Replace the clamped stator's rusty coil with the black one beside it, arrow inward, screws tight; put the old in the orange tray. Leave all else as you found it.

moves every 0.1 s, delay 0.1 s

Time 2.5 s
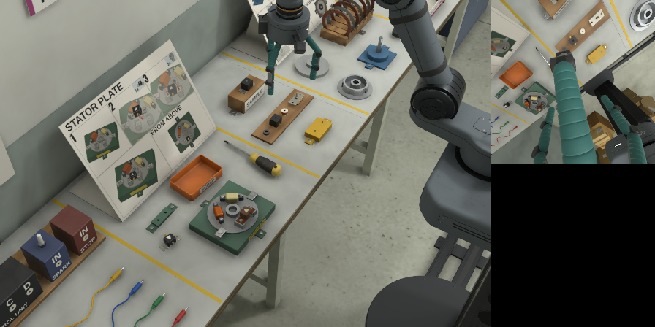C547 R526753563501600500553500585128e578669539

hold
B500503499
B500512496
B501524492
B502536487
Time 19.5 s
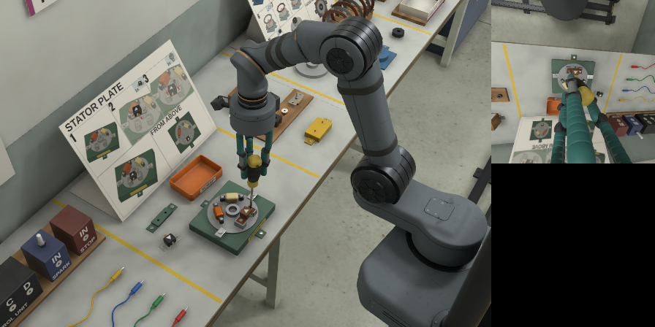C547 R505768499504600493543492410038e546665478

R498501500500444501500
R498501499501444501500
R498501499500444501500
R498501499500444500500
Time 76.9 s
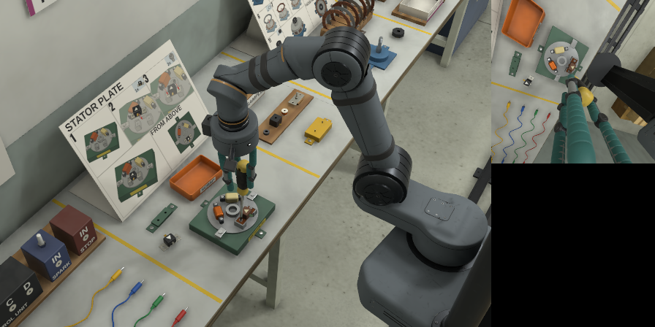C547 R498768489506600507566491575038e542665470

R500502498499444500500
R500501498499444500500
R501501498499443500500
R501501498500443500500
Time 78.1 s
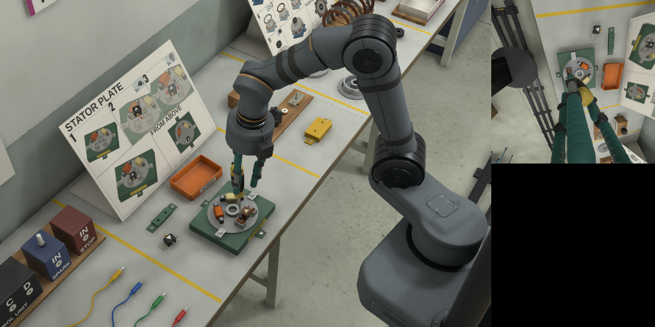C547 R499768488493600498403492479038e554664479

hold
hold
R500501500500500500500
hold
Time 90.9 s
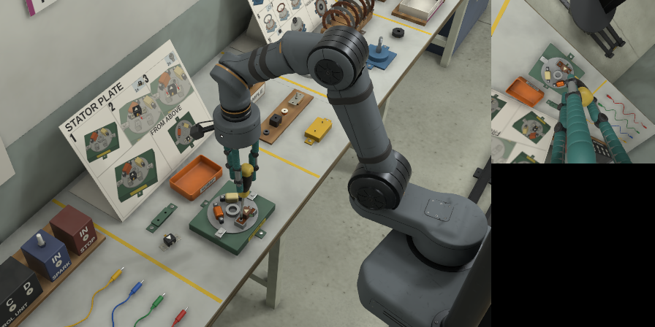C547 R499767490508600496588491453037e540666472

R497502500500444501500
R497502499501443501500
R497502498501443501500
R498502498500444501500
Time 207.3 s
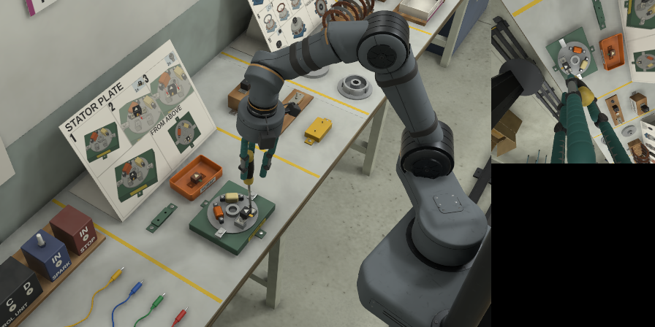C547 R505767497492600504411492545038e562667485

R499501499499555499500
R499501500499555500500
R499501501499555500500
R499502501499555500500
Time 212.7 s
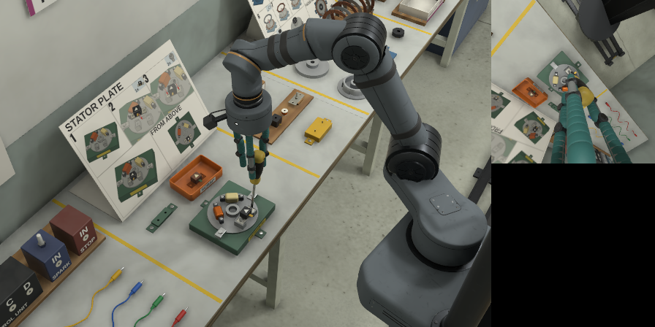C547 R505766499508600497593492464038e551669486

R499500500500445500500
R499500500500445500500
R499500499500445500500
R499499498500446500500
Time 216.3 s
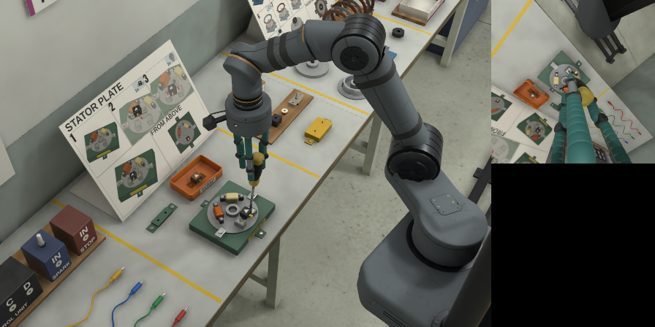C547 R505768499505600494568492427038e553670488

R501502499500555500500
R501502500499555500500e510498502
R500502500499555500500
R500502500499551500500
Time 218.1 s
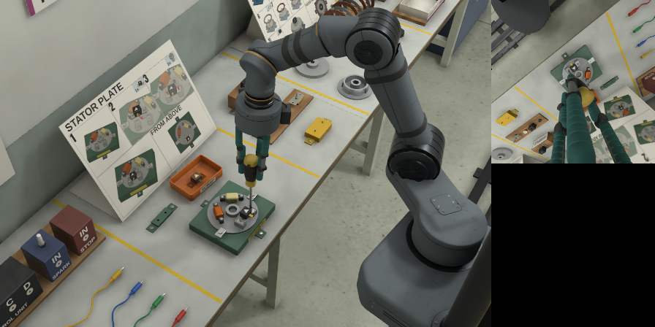C547 R506768498496600492455491411038e558667488

R500497499
R501494499500496500500
R501494499501476500500
R500497500501456500500
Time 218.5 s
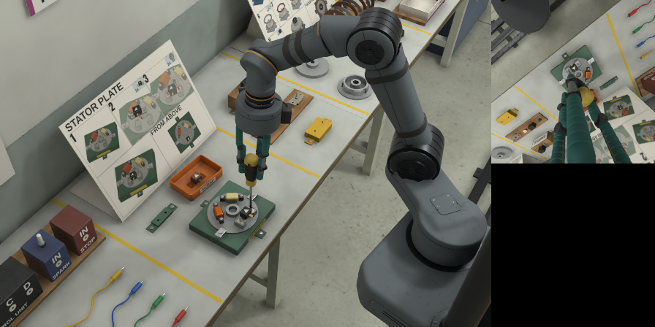C547 R506766498497600492461492408038e559667487

R499500501500447499500
R499501502500446500500
R499500502500445500500
R499500501501445500500
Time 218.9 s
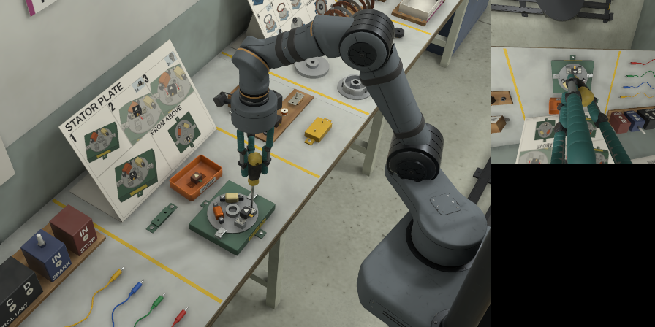C547 R506766499503600492537491408038e554669488

R498500500501445500500
R498500500500445500500
R499500500500445500500
R499500500500445500500
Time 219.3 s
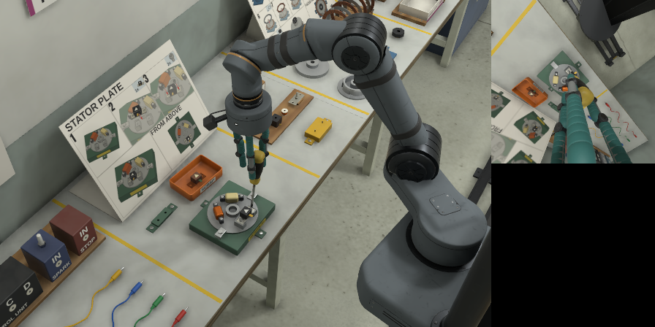C547 R505766499508600497593491465038e551670487

R499500499500445500500
R498500498500445500500
R499499499500445500500
R500499499500445500500e508500498
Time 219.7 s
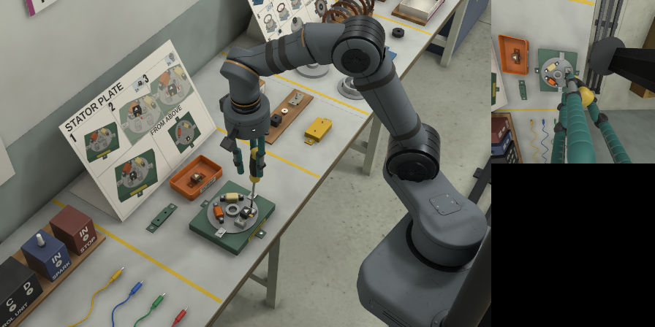C547 R504766498508600503589492545038e552669484

R500500499500445500500
R500500498500446500500
R500500498500446500500
R500499498500445500500
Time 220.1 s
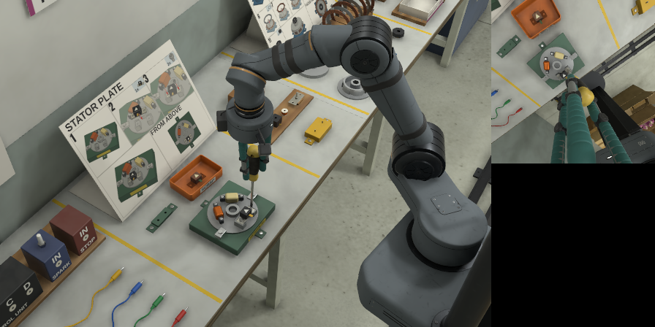C547 R504766498502600508528492596038e556668484

R501499499500445500500
R501500499500445500500
R501500499501445500500
R501500499501446500500
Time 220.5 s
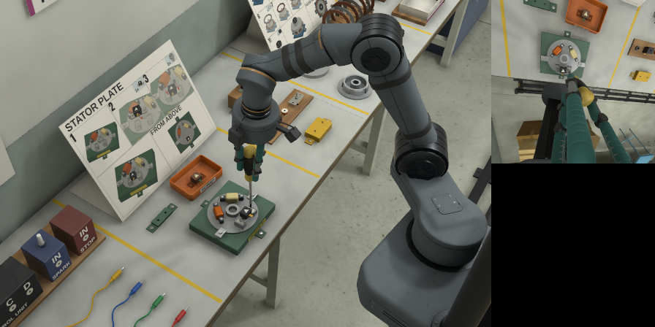C547 R505766497496600507448492585038e560667484

R502499500500445500500
R502500500500449500500
R501504501500468500500
R500507500500492500500
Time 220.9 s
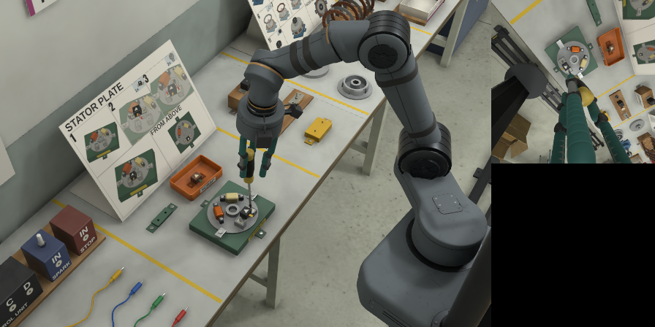C547 R505766497492600502404492526038e563667485

R499505499500521500500
R499502498500543500500
R499501499499553500500
R499501500498555500500
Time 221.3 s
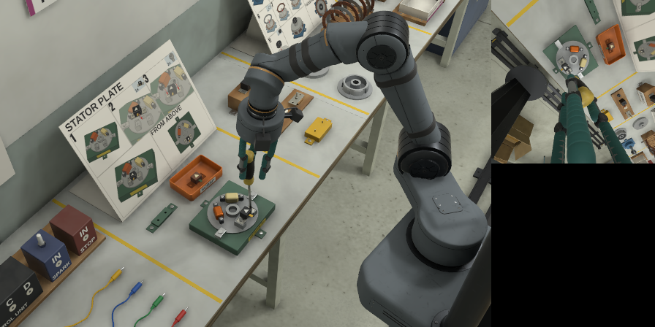C547 R505768497493600506421491560038e561667484

R499501500498555500500e491505500
R499501500499555500500
R499502501499555500500
R499502501498555500500
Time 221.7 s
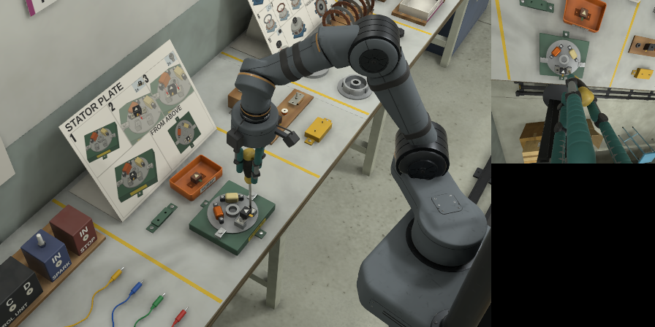C547 R504768497499600509491491599038e556668483

R500502501498555500500
R500502501499555500500
R501502501499555500500
R501502501499555500500
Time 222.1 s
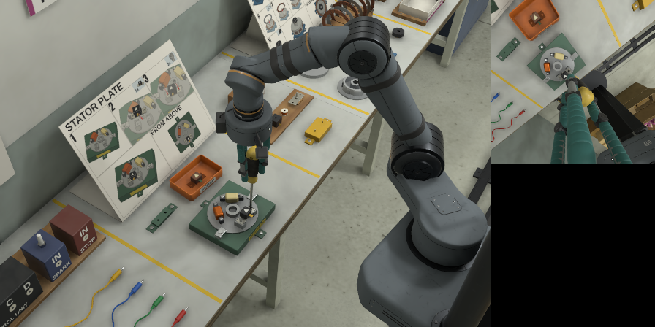C547 R504768498505600506566492574038e552670484

R501502501499555500500
R501502501499555500500
R501502501499555500500e500505508
R501502501499555500500
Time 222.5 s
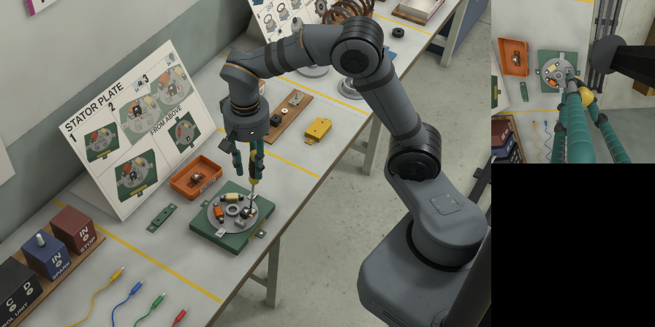C547 R504768499508600500600492502038e551671487

R502502501499555500500
R502502501499555500500
R501502500499555500500
R501502500499555500500
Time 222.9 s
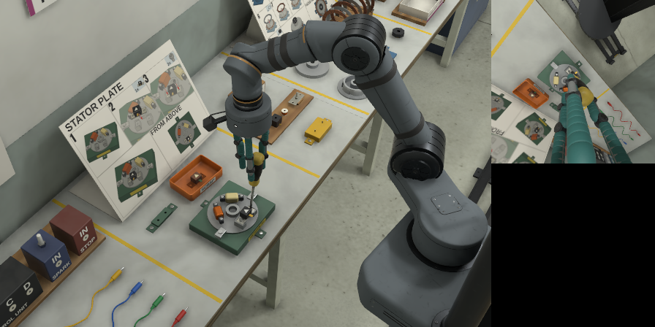C547 R505768499505600494569492428038e553670489

R501502500499555500500
R501502500499555500500
R500502499499555500500
R500501499500551499500
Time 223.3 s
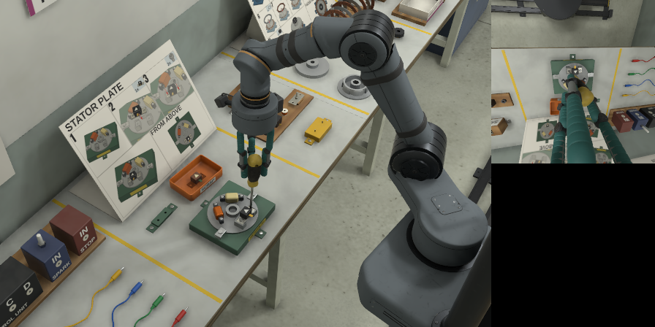C547 R506768499499600491494491401038e557668489

R499501500500532499500
R499501501500512500500
hold
hold
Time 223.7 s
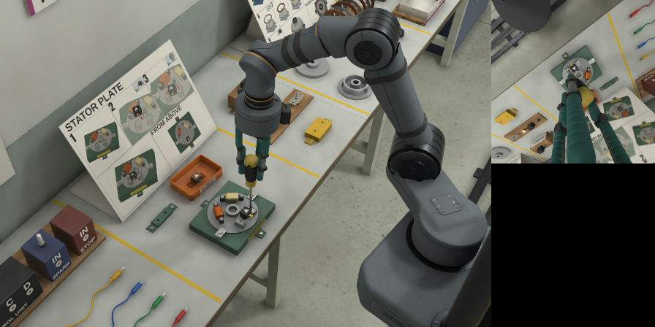C547 R506768498496600492456492410038e558667488

hold
hold
hold
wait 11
R500497499
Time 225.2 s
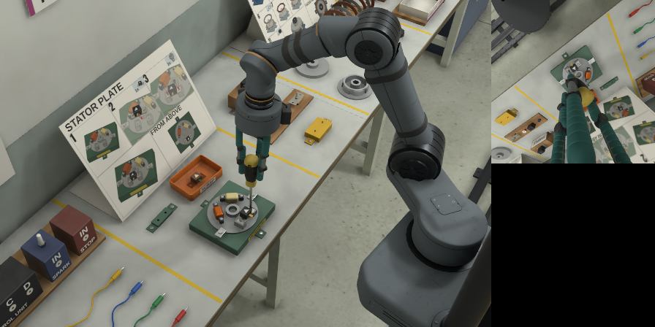C547 R506768498496600492456492410038e558667488

R501494499500496500500
R501494499500477500500
R500497501500456500500
R499500502501446500500
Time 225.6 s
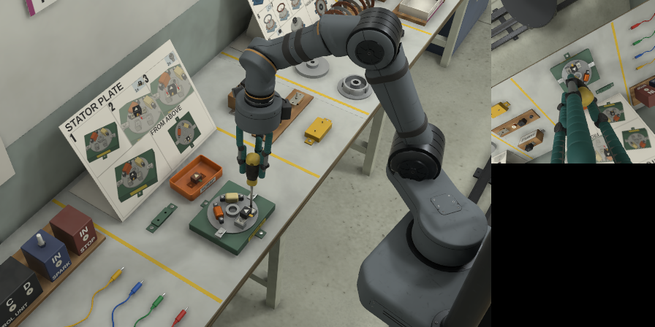C547 R506766498499600492489492401038e557667488

R499501502501445500500
R499500501501445500500
R499500500500445500500e493507501
R498500500500445500500
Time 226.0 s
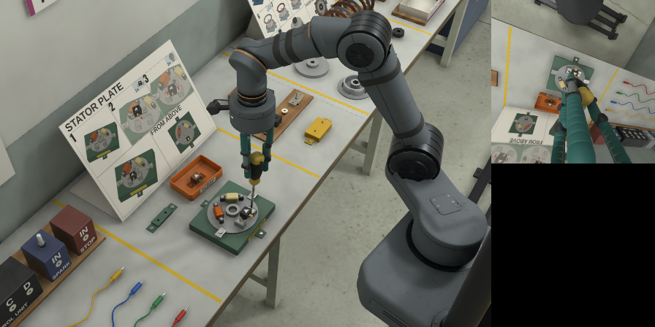C547 R505766499505600494565492425038e554670488

R499500501500445500500
R498500500500445500500
R498500499500445500500
R498500499501445500500
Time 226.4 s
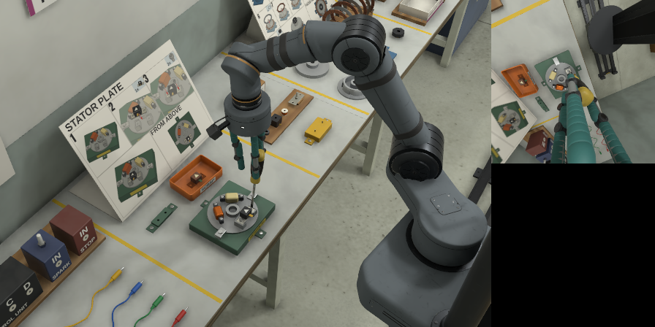C547 R505766499508600499600492497038e552670487

R499500499501446500500
R499499499500445500500
R499499498500445500500
R499500498500445500500
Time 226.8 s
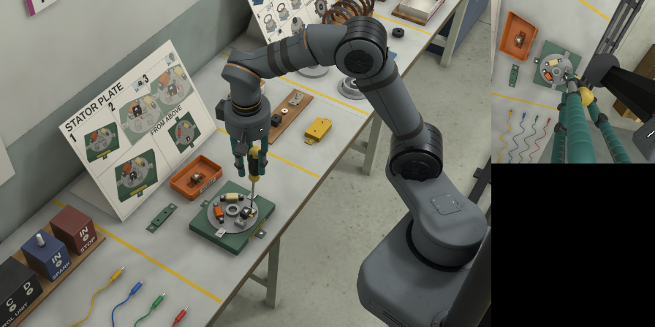C547 R504766498506600506570492571038e553669484

R500500498500446500500
R500499498500446500500
R501499498500445500500
R502500498501445500500
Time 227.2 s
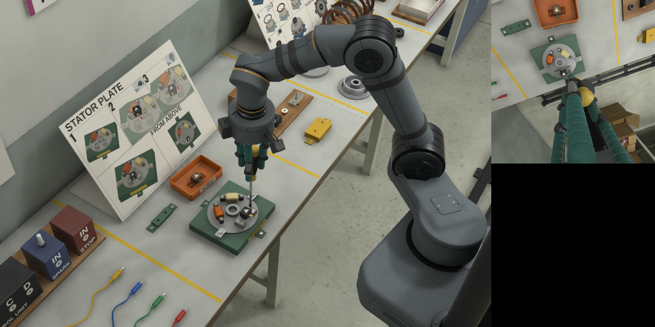C547 R504766497500600508496492600038e557668483

R501500499501445500500
R501500500500445499500
R501499499500446499500
R502499500501446500500
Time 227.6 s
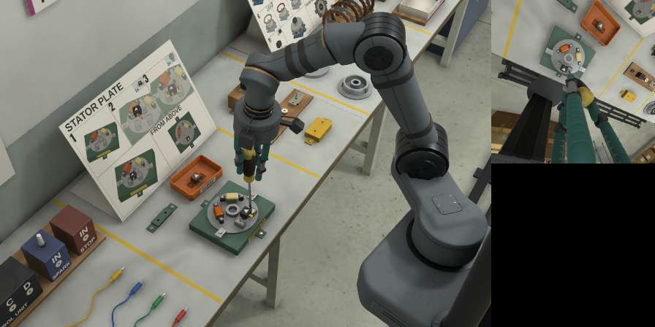C547 R505766497494600505424492565038e561667484

R502500500501449501500
R502504500500468500500
R500508500500492500500
R499506500500520500500
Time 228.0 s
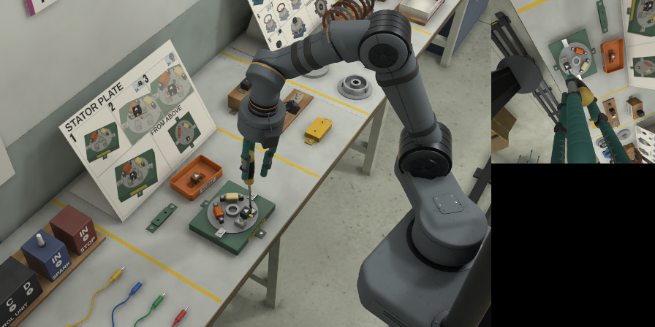C547 R505768497492600502403492523038e562667485

R499503499499543500500e496503498
R499502499499553499500
R499502500499555499500
R499502500498555500500
